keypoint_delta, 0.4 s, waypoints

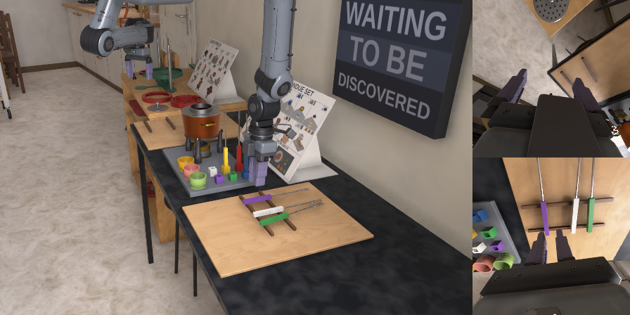R 60 537 1046, -6 100 -6, 48 -2 -88, 22. L -421 438 1837, 0 100 0, 90 0 -44, 94. Base. Camera 633, 0 41 91, 100 -1 0

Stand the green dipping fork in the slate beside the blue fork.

R602518443404464448406465450 L500500500 B500500500
